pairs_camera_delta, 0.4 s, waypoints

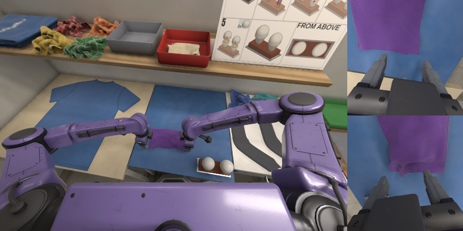R 80 160 661, 1 54 84, 13 -84 53, 71. L -155 147 671, 0 54 84, -13 83 -54, 70. Base. Head 0 57. Camera 694, 0 -54 -84

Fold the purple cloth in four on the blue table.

R: position x=+3 y=-2 z=-4 rotation rx=-0.1 ry=+0.1 rz=+0.1 | L: position x=+3 y=-1 z=-2 rotation rx=-0.1 ry=-0.5 rz=-0.8 grip=-15 | base forward=+0 left=+0 turn_left=+0.0 | head pan=+0.1 tilt=+0.0
